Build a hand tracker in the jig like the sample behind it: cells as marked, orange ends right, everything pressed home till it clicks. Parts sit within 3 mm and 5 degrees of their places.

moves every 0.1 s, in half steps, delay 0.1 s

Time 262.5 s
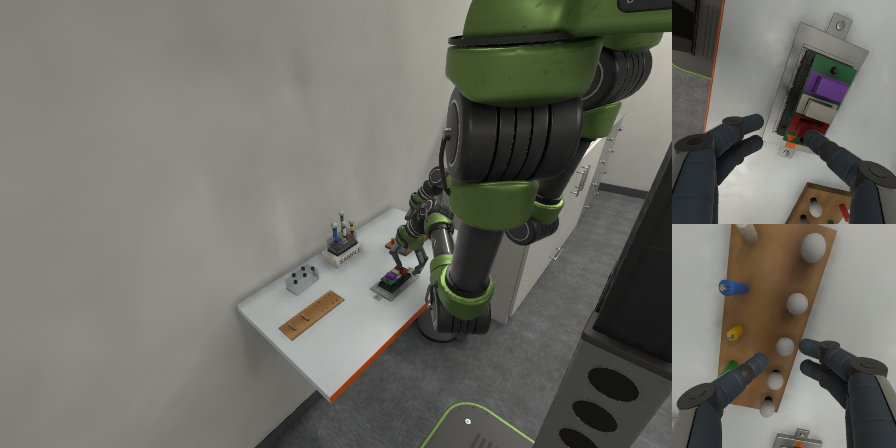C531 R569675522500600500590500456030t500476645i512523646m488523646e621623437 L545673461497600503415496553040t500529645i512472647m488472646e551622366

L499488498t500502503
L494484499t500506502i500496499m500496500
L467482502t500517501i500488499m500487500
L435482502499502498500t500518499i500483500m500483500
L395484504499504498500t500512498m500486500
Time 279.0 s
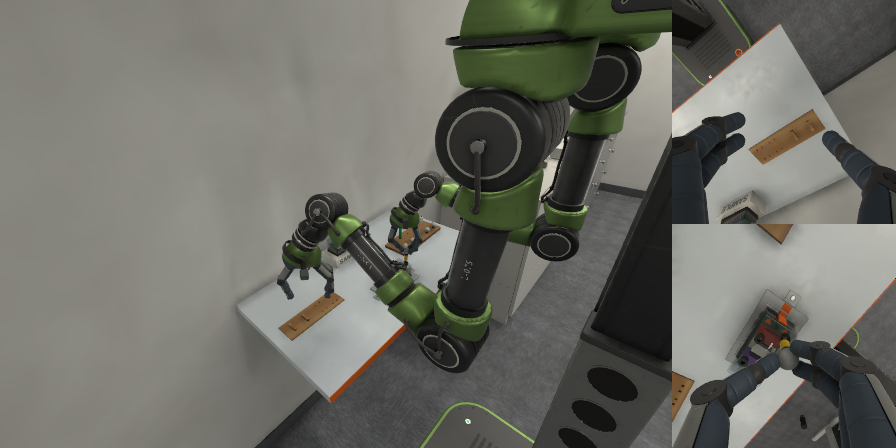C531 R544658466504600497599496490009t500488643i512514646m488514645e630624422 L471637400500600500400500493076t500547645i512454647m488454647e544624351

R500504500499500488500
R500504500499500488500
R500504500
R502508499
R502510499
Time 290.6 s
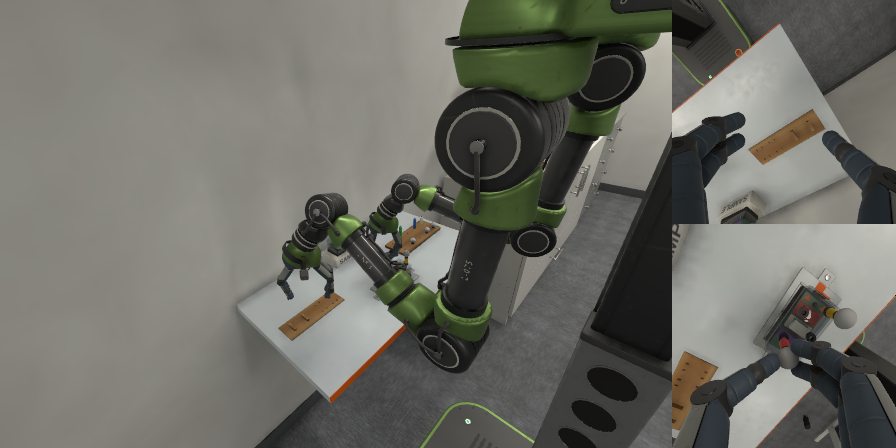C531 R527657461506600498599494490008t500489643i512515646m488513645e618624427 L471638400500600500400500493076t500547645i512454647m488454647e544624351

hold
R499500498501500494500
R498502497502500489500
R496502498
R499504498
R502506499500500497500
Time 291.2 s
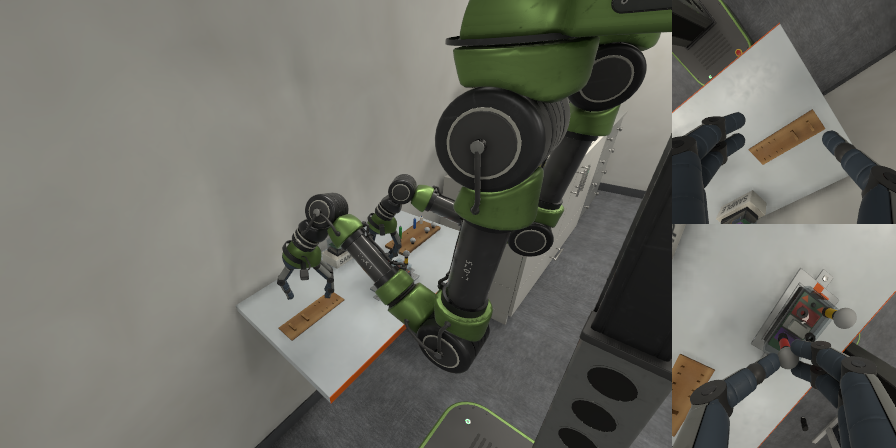C531 R527658460510599499599490490008t500489643i512515646m488513645e616623428 L471638400500600500400500493076t500547645i512454647m488454647e544624351

R503510498
R502512499
R502512499
R502508499
hold
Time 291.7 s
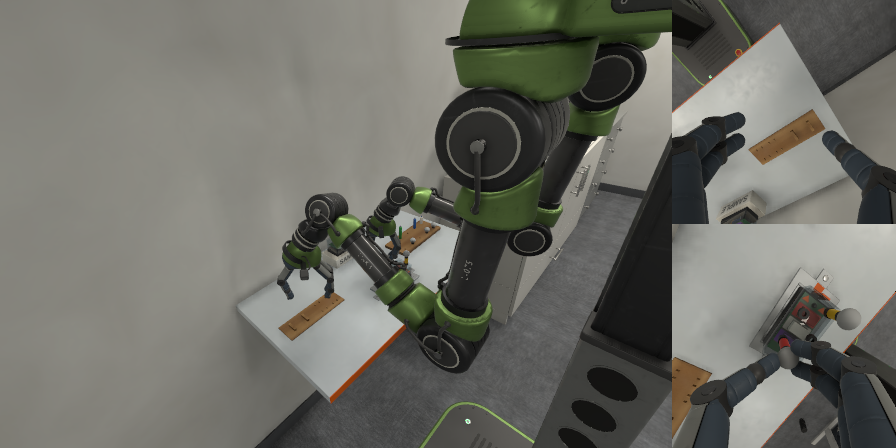C531 R527660460511599499599489490008t500489643i512515646m488513645e616623428 L471637400500600500400500493076t500547645i512454647m488454647e544624351

hold
R503512500
R503520500
R504528499
R504536499
R504536499
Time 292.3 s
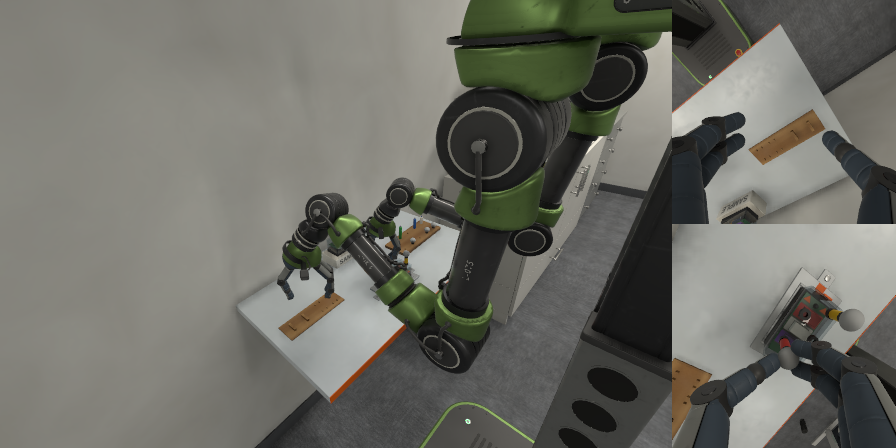C531 R526661461510599500599490490008t500489642i512515646m488514645e616623428 L472637400500600500400500493076t500547645i512454647m488454647e544624351

hold
R506534498
hold
hold
R506518498t500510496i500489497m500490497
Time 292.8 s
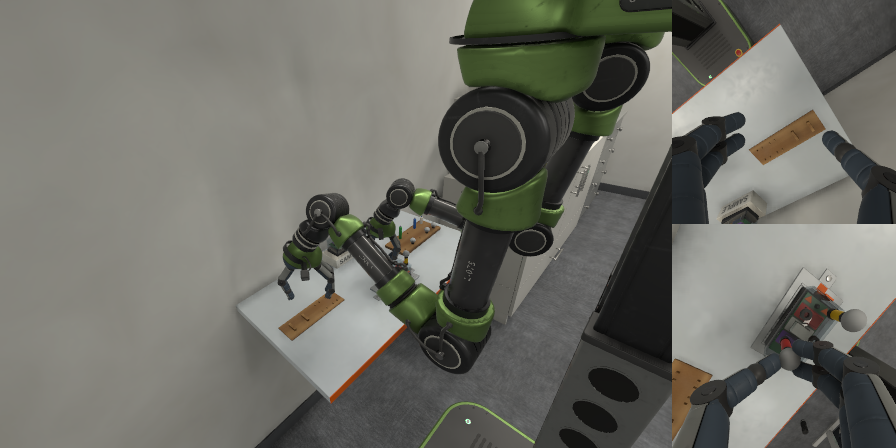C531 R526661461510599500599490490008t500490642i512516645m488515645e616623428 L472637400500600500400500493076t500547645i512454647m488454647e544624351

R506506498t500499500i500499500m500499500
R506498498t500499500i500501500m500501500
R504492499t500498500i500502500m500502500
R504476499t500497500i500504500m500504500
R507460503t500497500
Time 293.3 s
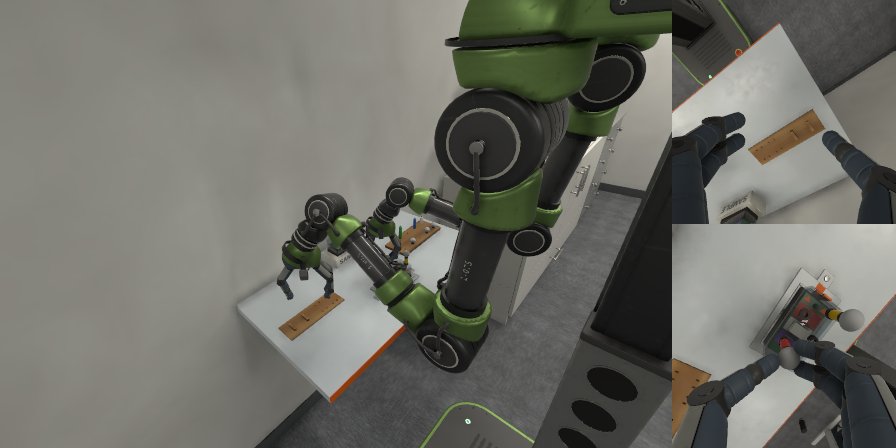C531 R526660461511599499599489490015t500486642i512519646m488517645e616623428 L471638400501600500400501493076t500547645i512454647m488454647e544624351

R522462524501506502500t500497500m500503500
R541476550500510503500t500495502i500502501m500503501
R566492581500518503500t500494502
R582500604500526503500t500494502m500502501
R592506618501534504500t500495502m500502501
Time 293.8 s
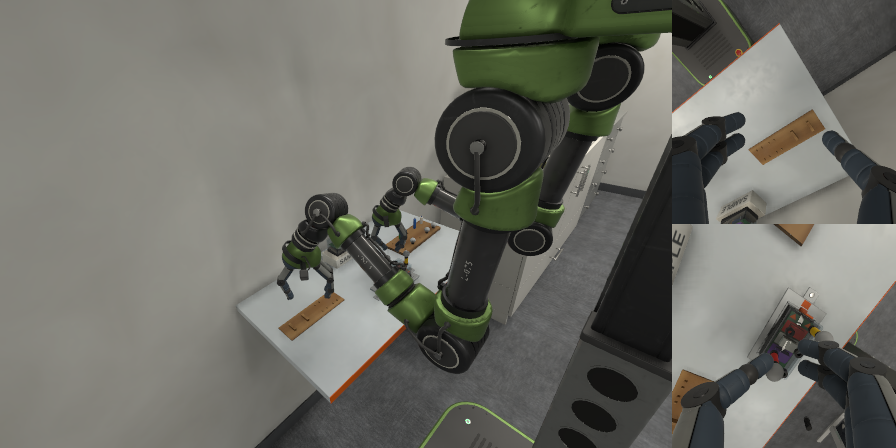C531 R535655472510600498598490482025t500479644i512522646m488521646e619624429 L471637400501600500400501493076t500547645i512454647m488454647e544624351

R595510622502538503500i500501500
R596518620503542505500
R595526619503544505500
R594534620503546505500
R594538620505546504500
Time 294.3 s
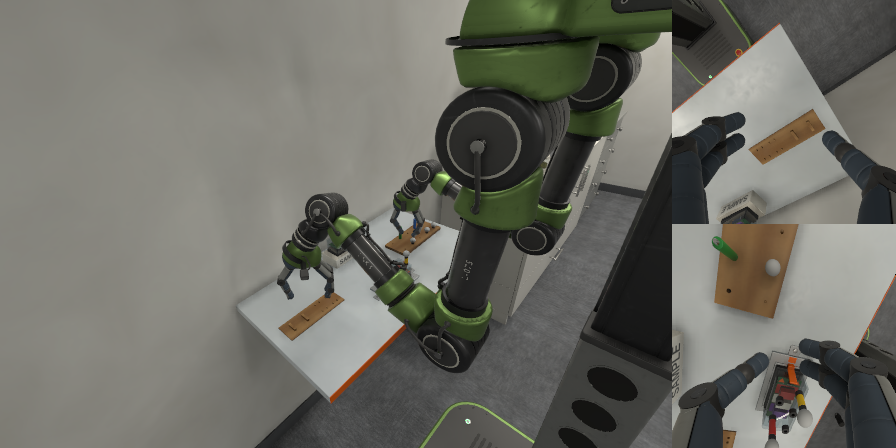C531 R554659497505600497588494453029t500476646i512523646m488522647e623624429 L471637400500600500400500493076t500547645i512454647m488454647e544624351

R594540620505546504500
R592540618505546504500
R592540618505544504500
R591540617505542504500
R589540613506536501500
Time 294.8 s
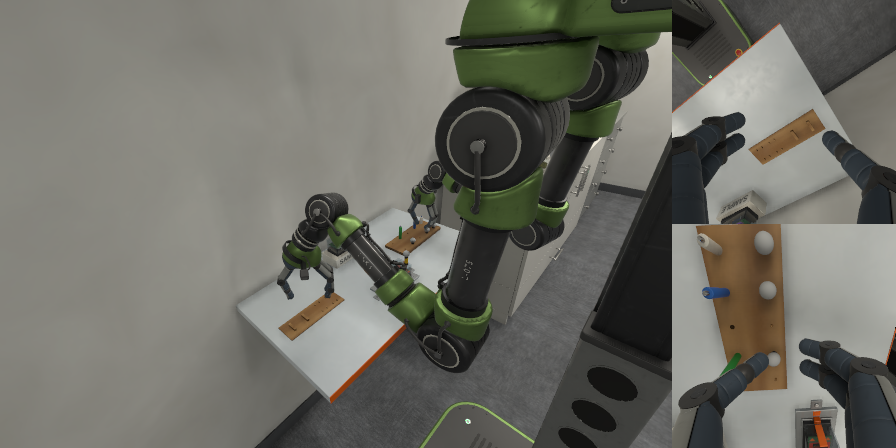C531 R573668522501600498569498428029t500476646i512523646m488522647e623623434 L471637400500600500400500493076t500547645i512454647m488454647e544624351

R583538605506530501500
R569534589504522499500
R552530566503516500500
R531520539
hold
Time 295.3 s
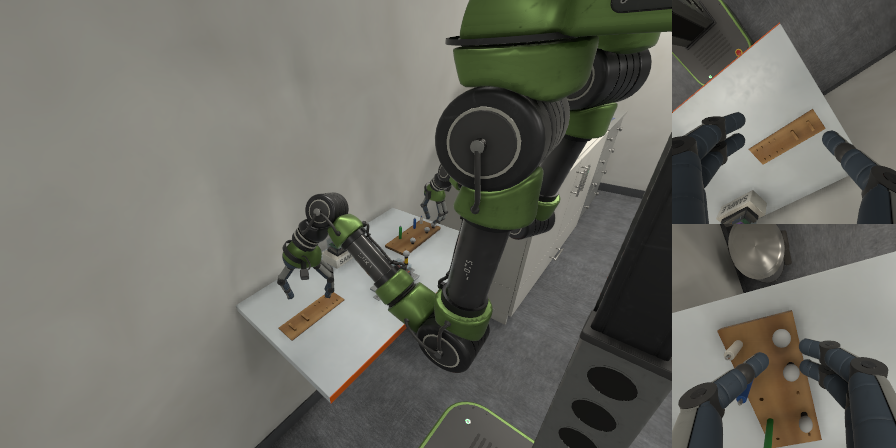C531 R586675540500600499557500418029t500476646i512523646m488522647e622622443 L472637400500600500400500493076t500547645i512454647m488454647e544624351

hold
hold
R500498497
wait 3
R500498497
hold
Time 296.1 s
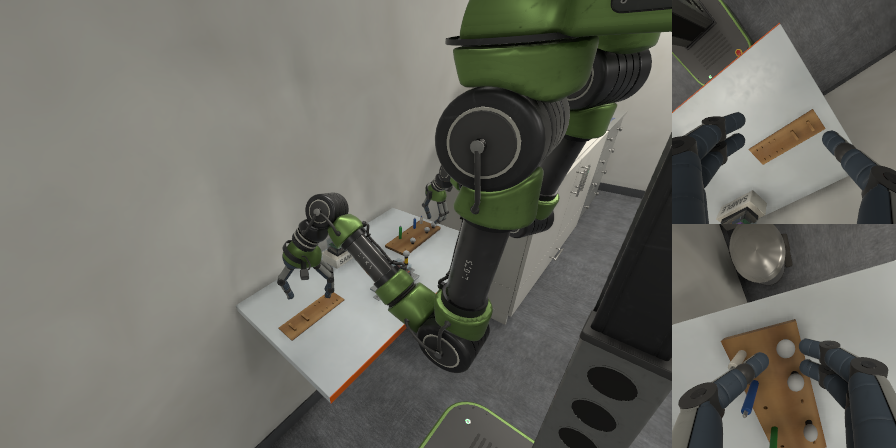C531 R587675541500600500556500417029t500476646i512523646m488522647e622622443 L472637400500600500400500493076t500547645i512454647m488454647e544624351

hold
R500514497
R499530498t500504500i500496500m500496500
R499534498t500505500i500495500m500495500
R499526498t500505500m500495500
R500514497t500505500i500495500m500495500
Rt500505500i500495500m500495500
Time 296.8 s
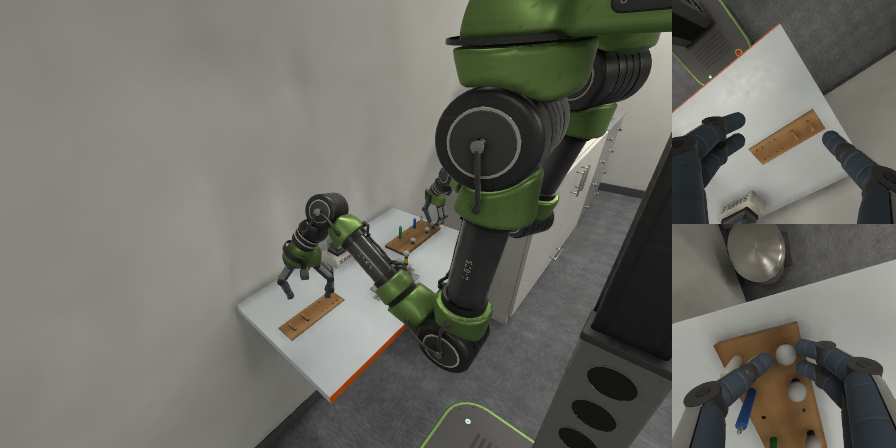C531 R586680541500600500556500417020t500481646i512519646m488518647e622622443 L471637400500600500400500493076t500547645i512454647m488454647e544624351

Rt500501500i500499500m500499500
Rt500506498i500496499m500496499
Rt500511495i500492497m500492497
Rt500515493i500488495m500488495
R502490499
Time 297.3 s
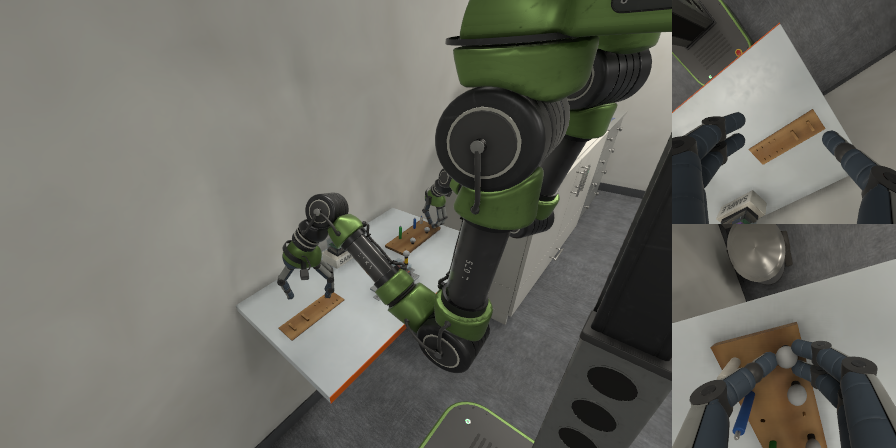C531 R586681540500600500556500417011t500487644i512515646m488513646e622622443 L472637400500600500400500493076t500547645i512454647m488454647e544624351

R502476499t500512495i500488495
R495460506500498500500t500512495
R480452520500492500500
R464448536500482500500
R451446548500474500500
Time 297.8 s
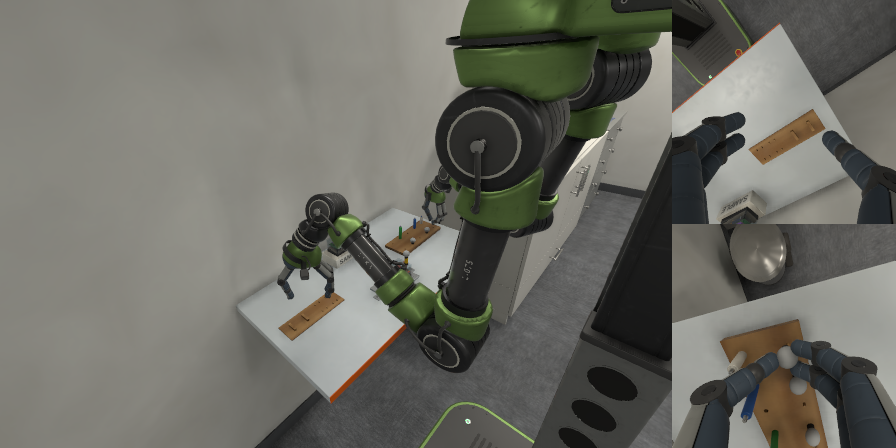C531 R585675542500600500558500419009t500487644i512515646m488513646e621621447 L472637400500600500400500493076t500547645i512454647m488454647e544624351

R450458551498474501500
R459480542498480501500
R473500524
R487504509
hold
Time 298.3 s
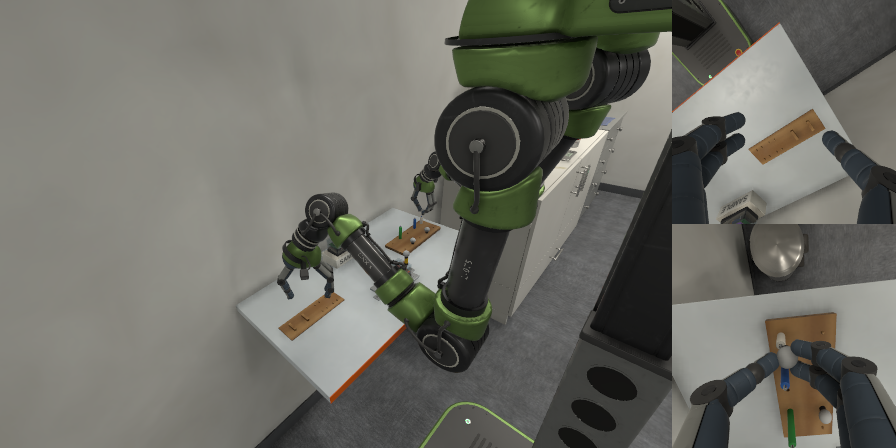C531 R576670551500600499569499428009t500487644i512515646m488513646e616617457 L471638400500600500400500493076t500547645i512454647m488454647e544624351

hold
hold
hold
R500502503495500494500
R498504504490500490500
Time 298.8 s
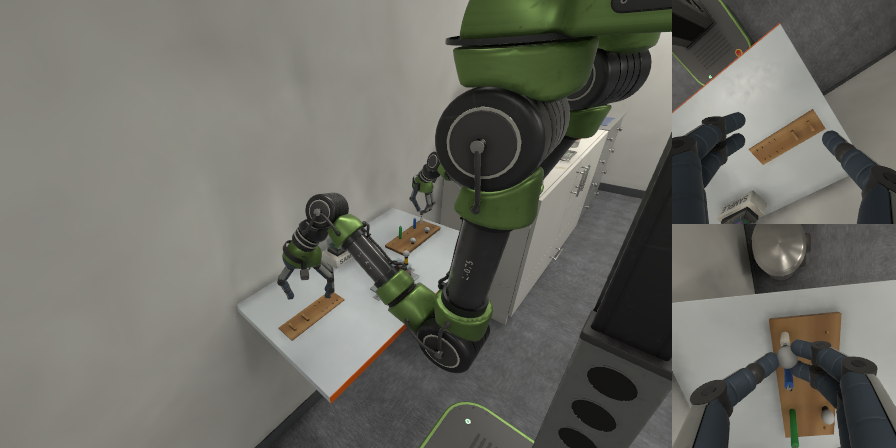C531 R576670551500600499569499428009t500487644i512515646m488513646e616617457 L472637400500600500400500493076t500547645i512454647m488454647e544624351

R498504504490498490500
R500504500
R502506499
R502508499500500500500
R502508499
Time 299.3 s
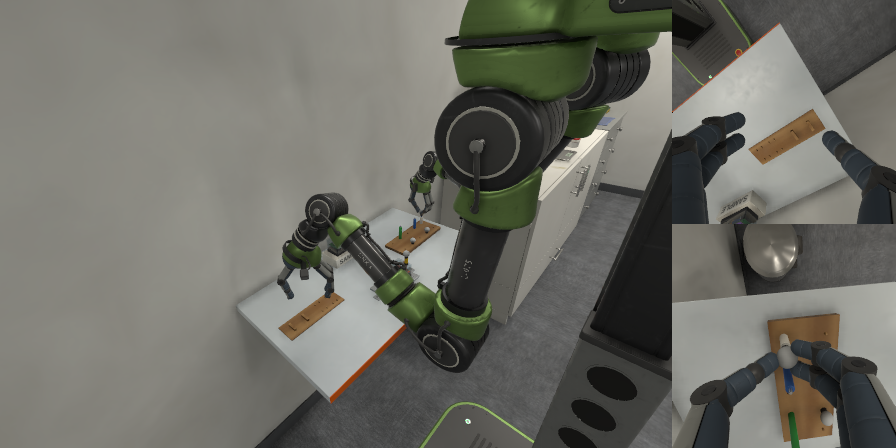C531 R576671552505600494570492429009t500487644i512515646m488513646e615615461 L471637400500600500400500493076t500547645i512454647m488454647e544624351

R500510497
Rt500512496i500487495
hold
hold
hold
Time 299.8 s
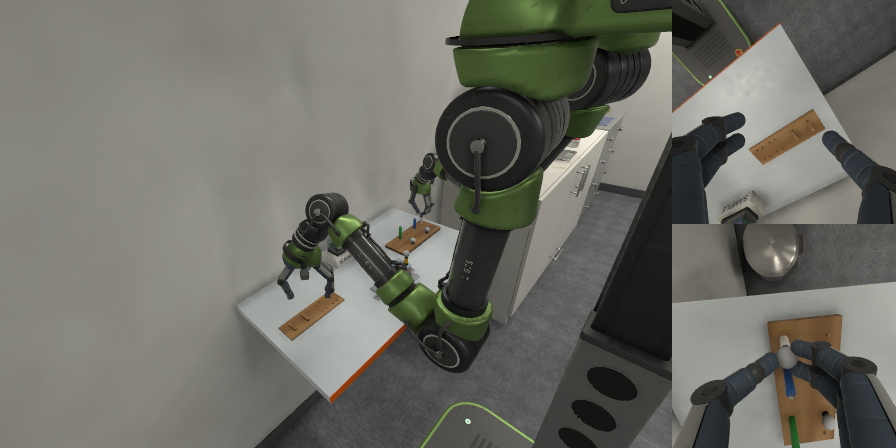C531 R576673552505600494570493429009t500487644i512515646m488513645e615615461 L472637400500600500400500493076t500547645i512454647m488454647e544624351

R502508499t500514494i500485494m500488495
R503512498t500520490i500480492m500483493
R502518496t500521489i500480491m500482492
R502522496
R502524496i500479491
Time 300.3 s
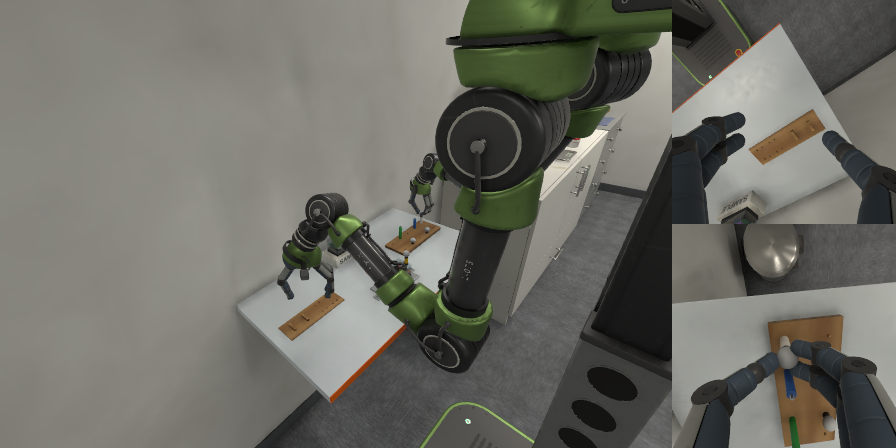C531 R575673552505600495570493429008t500488644i512515646m488512645e614615461 L472637400500600500400500493076t500547645i512454647m488454647e544624351

hold
Rt500521489i500481493
hold
hold
R502490496
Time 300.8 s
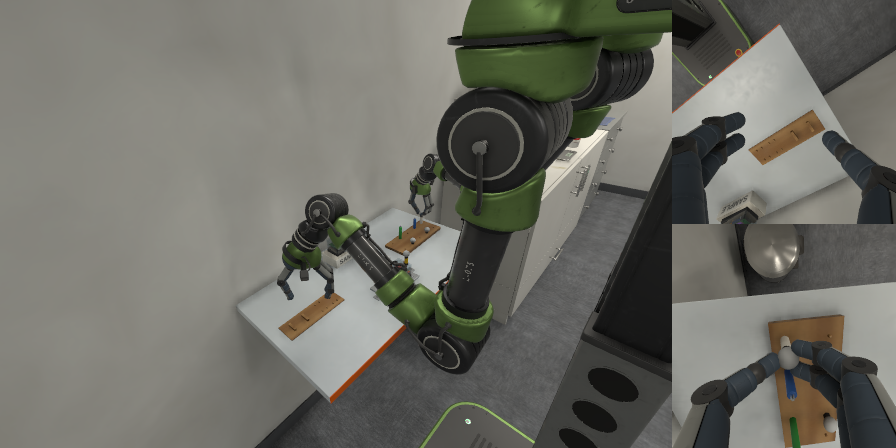C531 R575673552505600495570493429008t500489643i512515646m488513645e614615461 L471638400500600500400500493076t500547645i512454647m488454647e544624351

R504456495
R501422494500494500500
R497394490501486502500
R496372481501474502500
R492358471501464502500
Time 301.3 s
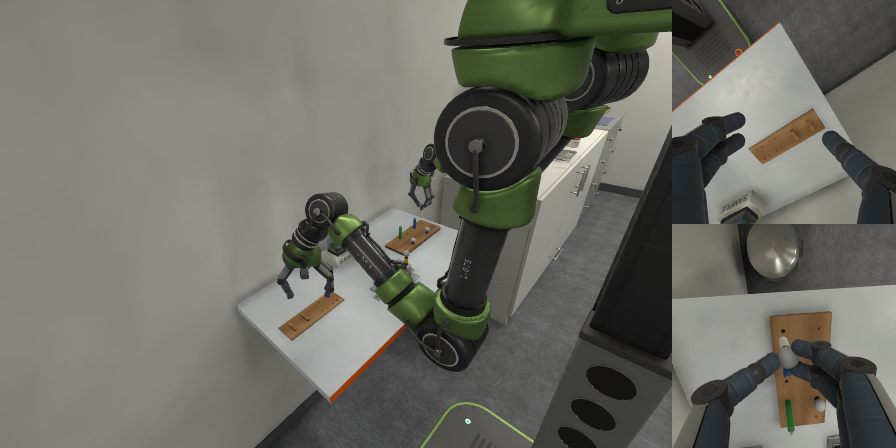C531 R575659551505600495574493433008t500489643i512515646m488513645e614616461 L472637400500600500400500493076t500547645i512454647m488454647e544624351

R483364448500454500500
R468388422500448500500
R454430388500442500500
R444466363500438500500
R439488349500436500500
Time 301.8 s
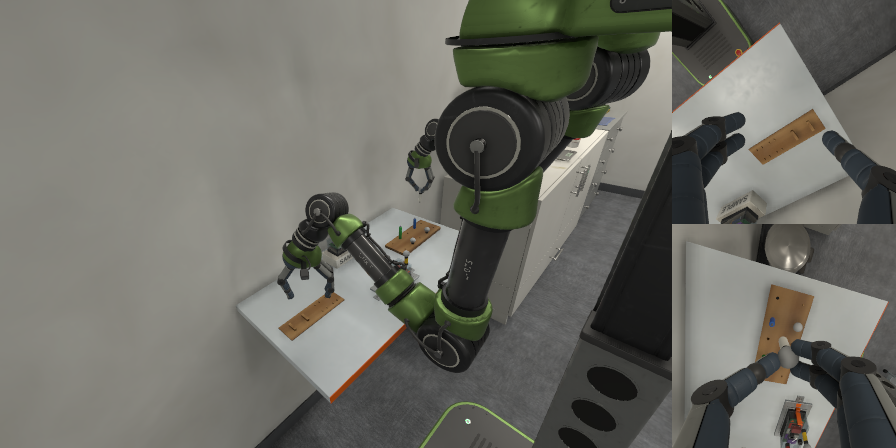C531 R568638534506600498593494464008t500489643i512515646m488513645e613617456 L471637400500600500400500493076t500547645i512454647m488454647e544624351

R438496345500434500500i500480491
R437498343498432501500
R437500343498430501500
R437502343498430501500
R437502343498432501500
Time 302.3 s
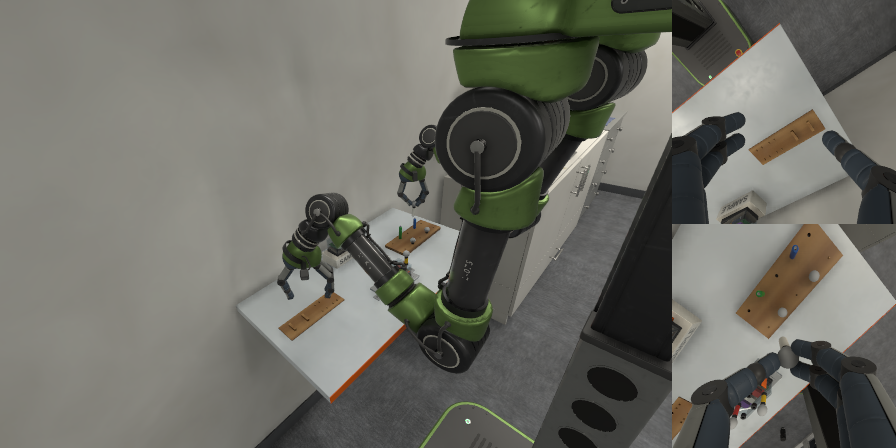C531 R555638503506600502599494512008t500489643i512515646m488513645e615621442 L471637400500600500400500493076t500547645i512454647m488454647e544624351

R437502343498434501500
R437500343498436501500
R438504345498440501500
R439514349498446501500
R449546374497454500500
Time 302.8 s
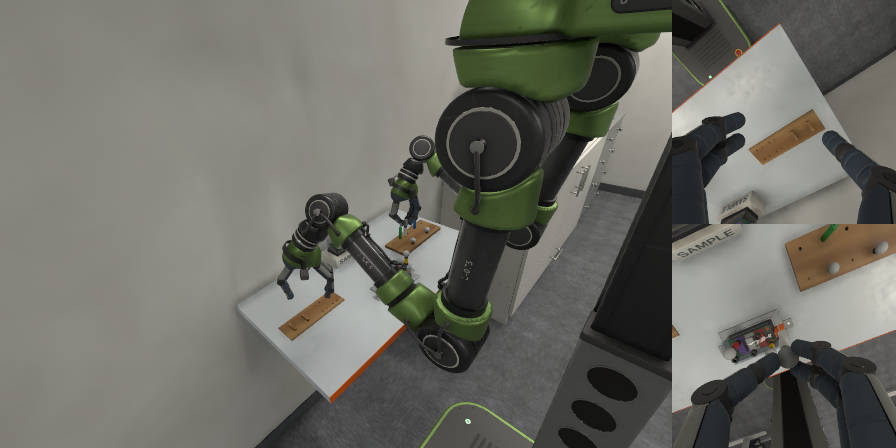C531 R542638471504600505584494553008t500489643i512515646m488513645e616623433 L471637400500600500400500493076t500547645i512454647m488454647e544624351

R463580404496460498500
R478594439495472496500
R488584467496482498500
R496554484497490500500
R500526493
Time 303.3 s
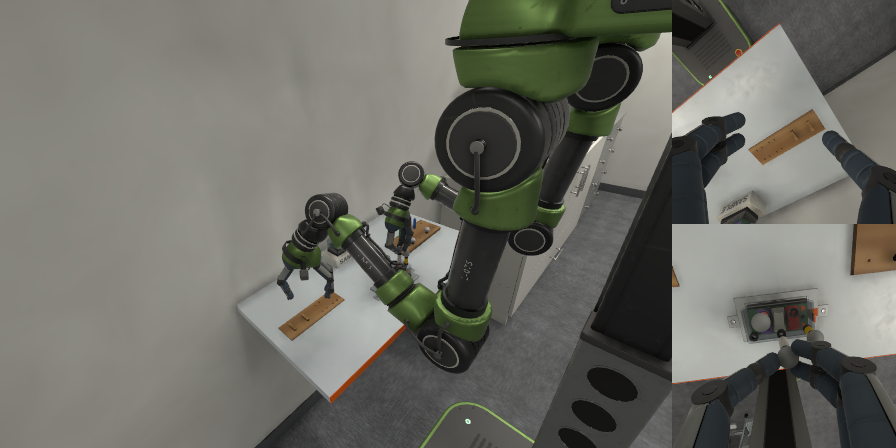C531 R537654458505600503572494569008t500489643i512515646m488513645e619624429 L471638400500600500400500493076t500547645i512454647m488454647e544624351

hold
R503502498500500500500
hold
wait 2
R500500497506500498500
R500502497512500496500
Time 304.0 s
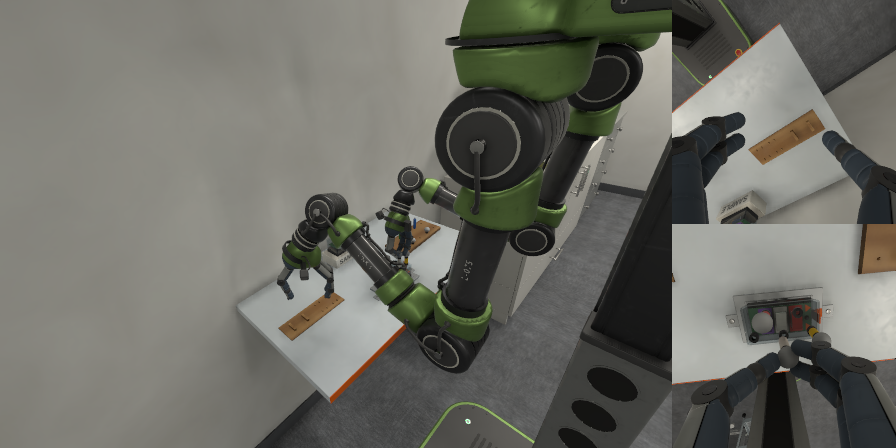C531 R537655458505600503571494570008t500489643i512515646m488513645e619624428 L471638400500600500400500493076t500547645i512454647m488454647e544624351

R500502497512500496500
R500504497
R502506499
R502510499
R502512499
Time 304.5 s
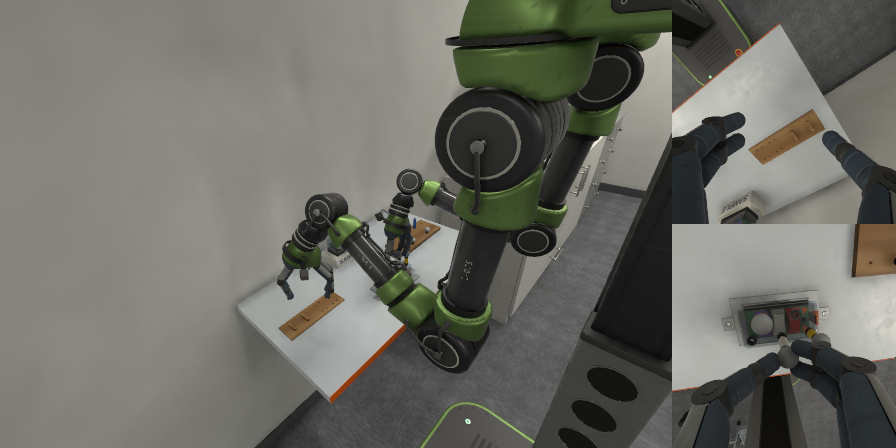C531 R537656458507599509571489569008t500489643i512515646m488513645e619624428 L471638400500600500400500493076t500547645i512454647m488454647e544624351

R502512499
hold
R503504498
hold
hold
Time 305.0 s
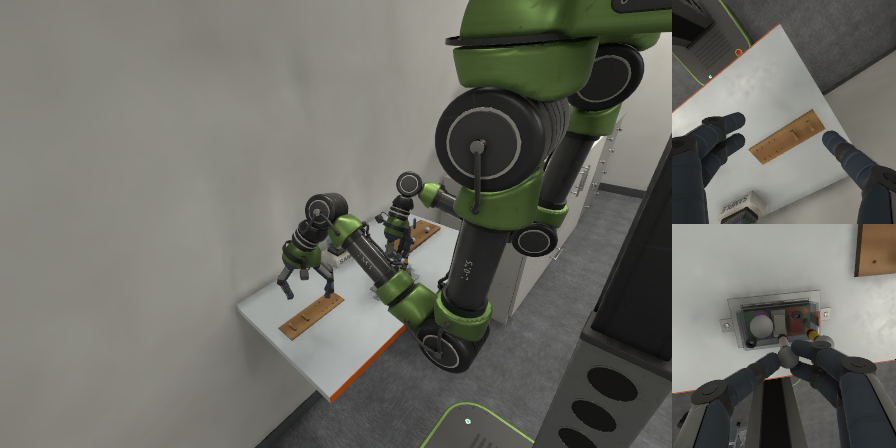C531 R537658457507599509571489569008t500489643i512515646m488513645e620624427 L471637400500600500400500493076t500547645i512454647m488454647e544624351

hold
R503510500
R503520500
R503528500
R504536499500500500500
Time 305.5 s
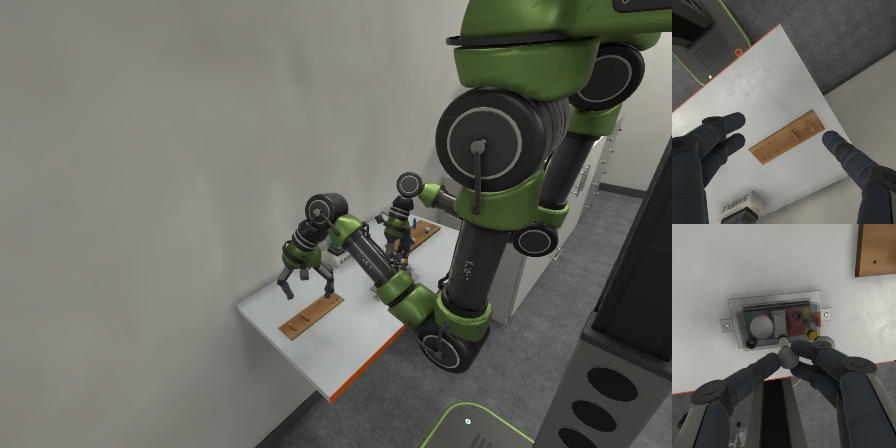C531 R537658457507599509571489569008t500489643i512516646m488513645e620624427 L472637400500600500400500493076t500547645i512454647m488454647e544624351

R503534500
hold
hold
hold
R504518502t500510496i500489497m500490497
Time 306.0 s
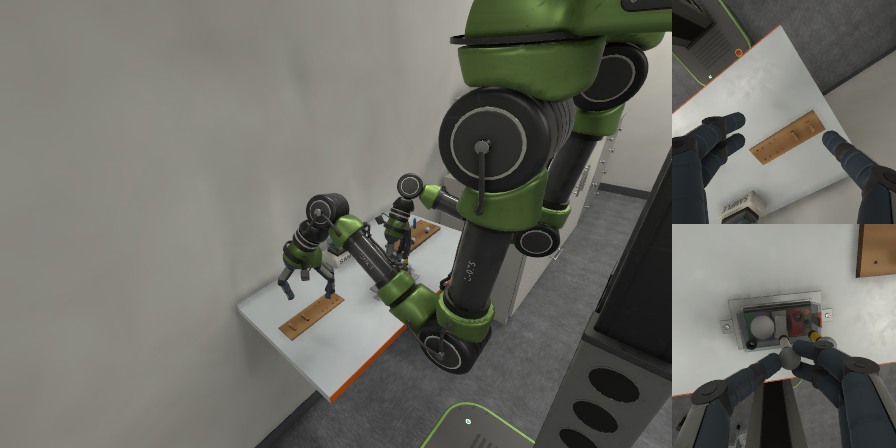C531 R536659457506599510571488569008t500490642i512517645m488514645e620624427 L472637400500600500400500493076t500547645i512454647m488454647e544624351

R504504502t500499500i500499500m500499500
R504498502t500498500i500501500m500501500
R503490500t500498500i500502500m500502500
R503474500t500497500i500504500m500504500
R504456502t500494501i500505500m500506501
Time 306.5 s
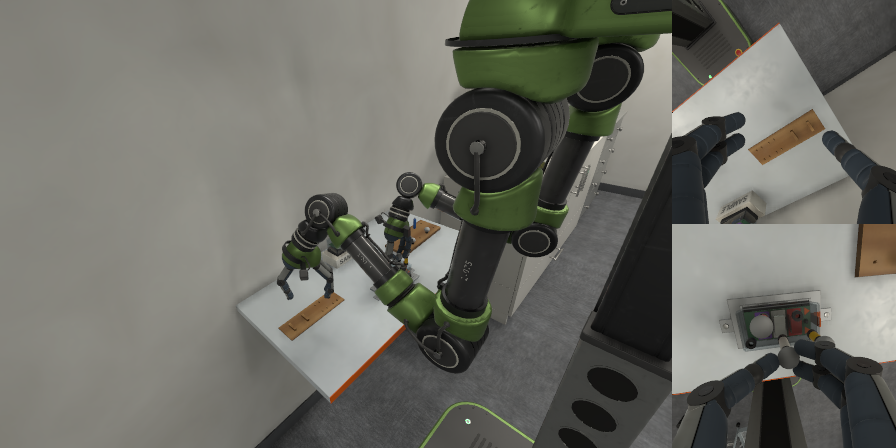C531 R536657458507599509571488569014t500486642i512519646m488517645e619624428 L471638400501600500400501493076t500547645i512454647m488454647e544624351

R516440518500504503500t500492502m500506501
R529438543501506504500t500493502
R549452583500512507500t500495502i500500501m500502501
R566470613501516509500t500497501i500500501m500501501
R577486632503520510500t500498501
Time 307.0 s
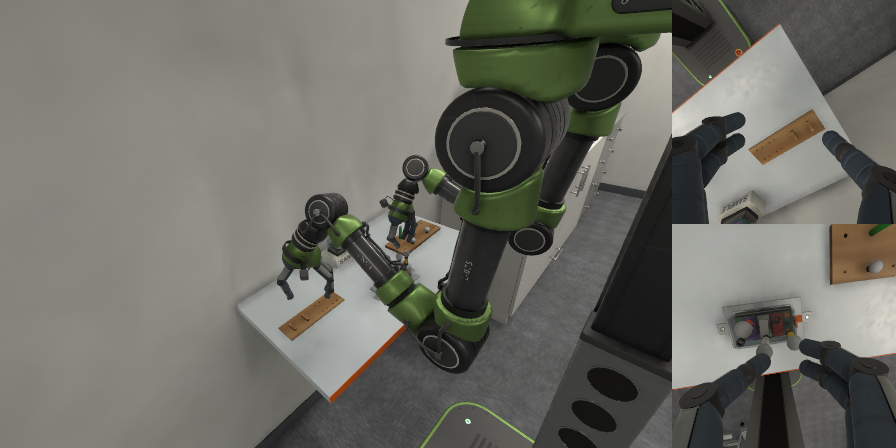C531 R543647469504600509575491565028t500477645i512523647m488523646e619624430 L471637400501600500400501493076t500547645i512454647m488454647e544624351

R582494638504522509500
R583498640504524509500
R583500643503526508500
R583500643502528506500
R583500643501528504500
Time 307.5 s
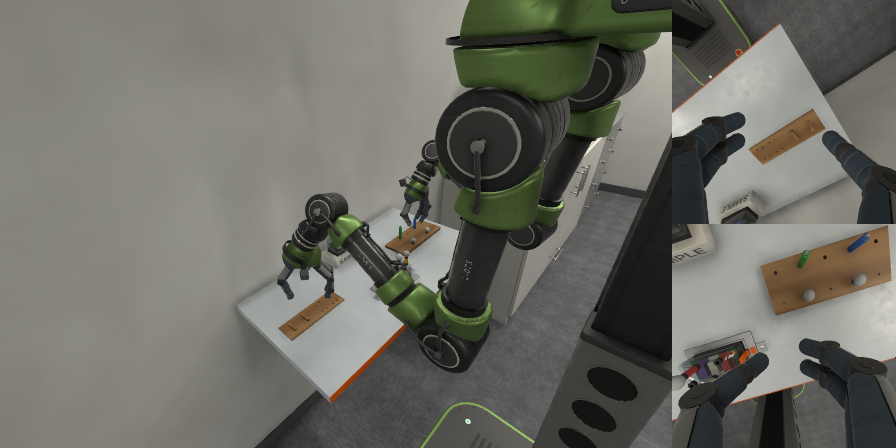C531 R559646498498600510586496551029t500476646i512523647m488523647e620623436 L471637400500600500400500493076t500547645i512454647m488454647e544624351

R581500641498528504500
R579506638497526502500
R570536622496524501500
R558574598493524500500
R539610565490522500500
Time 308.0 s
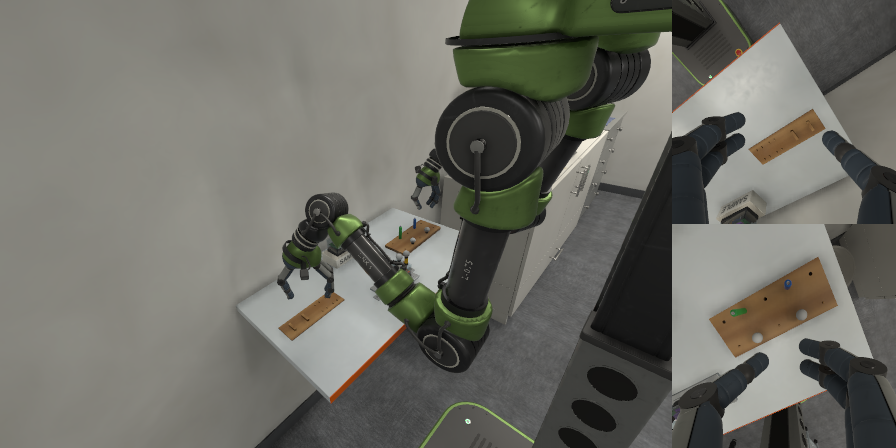C531 R574651526498600506594500534029t500476646i512523647m488523647e619620450 L472637400500600500400500493076t500547645i512454647m488454647e544624351

R524628537489518498500
R511620519490514497500
R506598508
R502562503496506498500
hold
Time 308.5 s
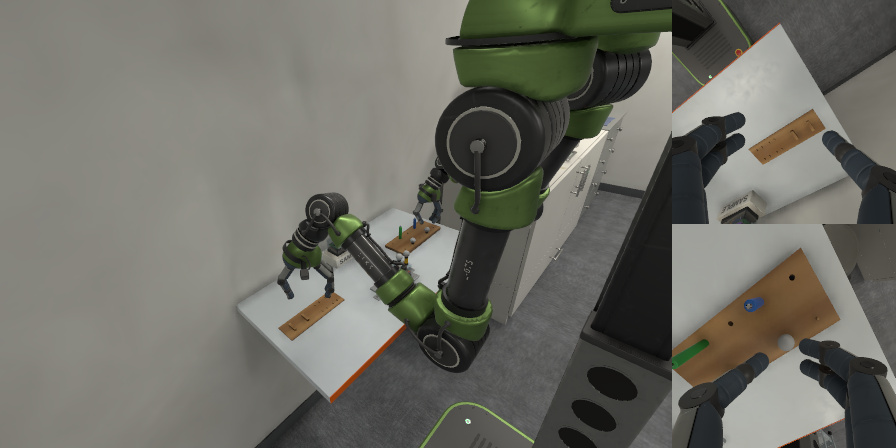C531 R577674531500600500597501525029t500476646i512523647m488523647e619619453 L472637400500600500400500493076t500547645i512454647m488454647e544624351

hold
R500500497
hold
hold
R500514497503498500500
R500530497t500504500i500495500m500496500
